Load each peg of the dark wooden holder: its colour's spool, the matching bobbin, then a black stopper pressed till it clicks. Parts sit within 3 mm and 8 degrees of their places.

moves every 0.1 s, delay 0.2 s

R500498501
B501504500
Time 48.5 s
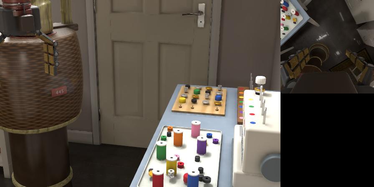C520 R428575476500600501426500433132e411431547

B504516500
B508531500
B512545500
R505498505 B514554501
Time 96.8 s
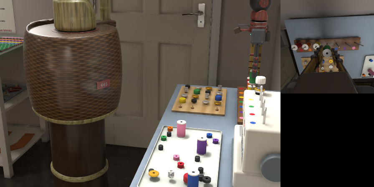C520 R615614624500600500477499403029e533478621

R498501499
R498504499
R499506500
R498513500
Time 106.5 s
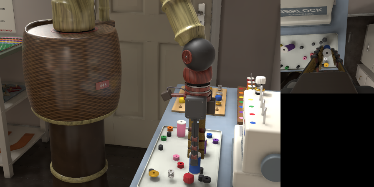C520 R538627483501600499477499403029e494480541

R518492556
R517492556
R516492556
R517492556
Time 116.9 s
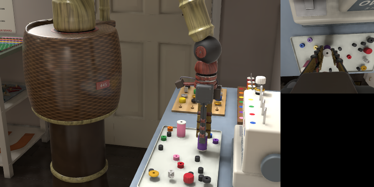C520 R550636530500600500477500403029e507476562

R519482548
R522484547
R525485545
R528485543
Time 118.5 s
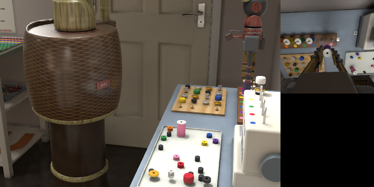C520 R603613592498600499477499403029e527471604

R509503506
R501503502
R499500500
hold
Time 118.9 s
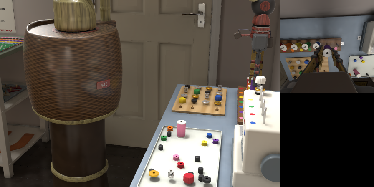C520 R608614595499600499477499403029e530475606

hold
R499500501
R499502501
R499504501
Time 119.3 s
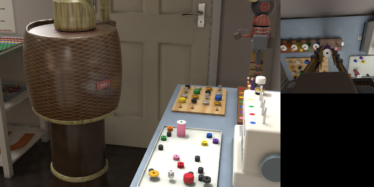C520 R608615595499600500477499403029e530475606

R499506500
R498512500
R498519500
R498524500
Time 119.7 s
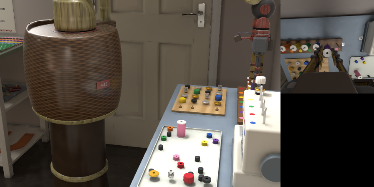C520 R609618596499600499477499403029e531478605

R499525500
R498523500
R498520500
R499515500
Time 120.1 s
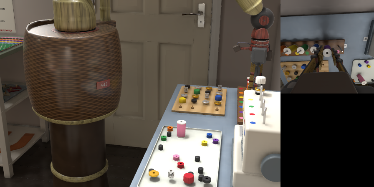C520 R609629596499600500477499403029e534485605

R499511500
R499508500
R499505500500500499512
hold
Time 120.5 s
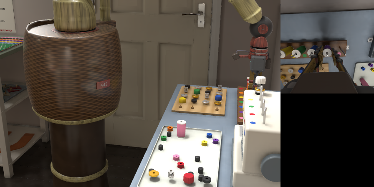C520 R608635596499600500477499403029e536490605

R499499500500500500500
hold
hold
hold
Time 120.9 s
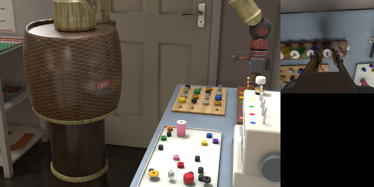C520 R609636596499600500477499403037e536491605

hold
hold
hold
R499487500
R497474499500500500503
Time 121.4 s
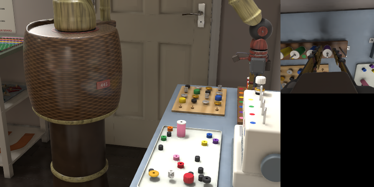C520 R608636596499600500477499403041e536491605

R491459495
R481455491
R468464483
R456481477
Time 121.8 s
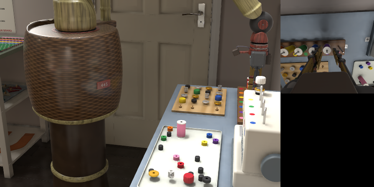C520 R606625594499600499477499403041e531479604

R448498473
R449504472
R448507472
R448506473
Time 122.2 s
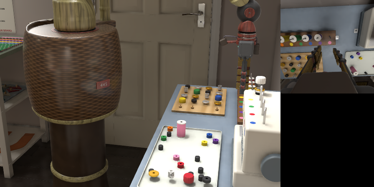C520 R589619585500600500477500403044e522468598

R448506473
R448506473
R448507472
R448507472
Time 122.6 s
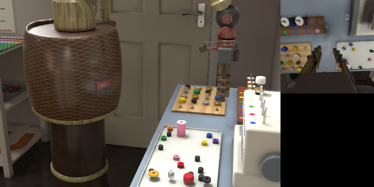C520 R569622574500600500477500403044e514464590

R449507473
R450507474
R456508477
R464509481
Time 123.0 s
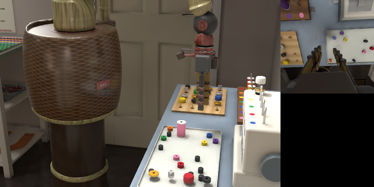C520 R548626563500600500477500403044e507462581

R477509488
R487509494
R495505498
hold
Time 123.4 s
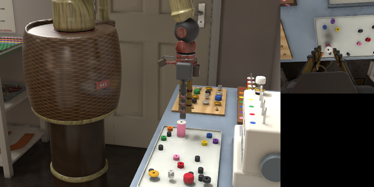C520 R536630556499600500477500403044e504464576

hold
hold
R499505500
R499512500
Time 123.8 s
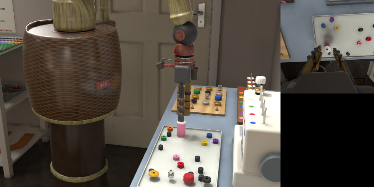C520 R535631556499600500477500403044e504464575

R499517501
R499517500
R499513500
R498508500500500499487
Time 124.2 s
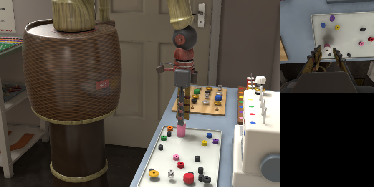C520 R535637556499600500477500403044e506469574

R499503500
R498501500
hold
R499499500
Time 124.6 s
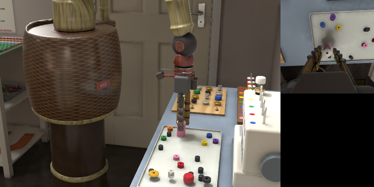C520 R535640556499600500477500403042e507472573

R499499500500500500495
hold
R499498500
hold
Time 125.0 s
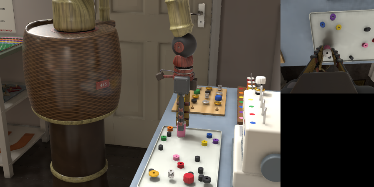C520 R535641556499600500477500403029e507472573

R499498500500500500497
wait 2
R504491502
R511482505
R526476510
R536476515
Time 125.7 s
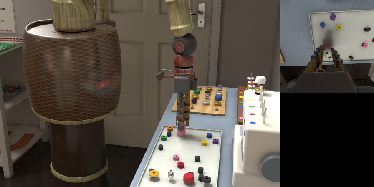C520 R536639556499600500477500403029e507470575

R545477517
R547478518
R548480518
R548481518
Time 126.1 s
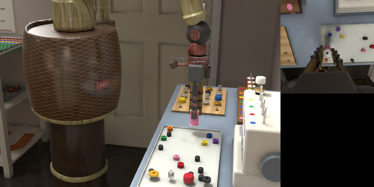C520 R552630562499600500477499403029e512466583

R548481518
R548480519
R547480519
R548481519
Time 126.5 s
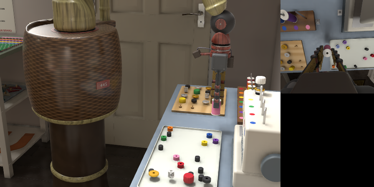C520 R572623569498600500477499403029e518467590

R547482518
R545483517
R540485515
R532490513
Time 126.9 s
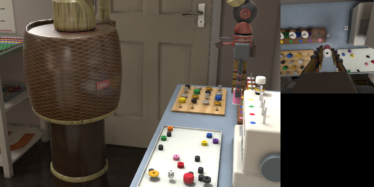C520 R592616577498600500477499403029e524470596

R520497508
R510503504
R503503501
hold
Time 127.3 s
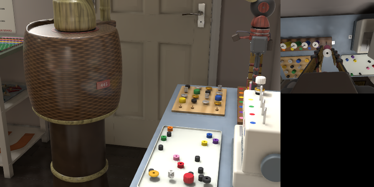C520 R604614581498600500477499403029e528474598

hold
hold
hold
R499499501
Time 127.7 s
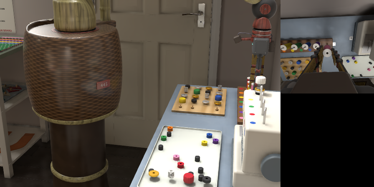C520 R605615581499600500477500403029e528474598

R499501500
R498504500
R498507500
R498513500
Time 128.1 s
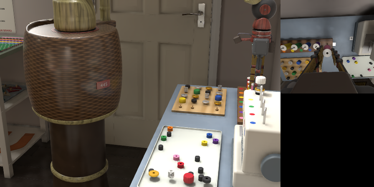C520 R605616581499600500477500403029e529475598

R499519500
R498523500
R498525501
R499522500
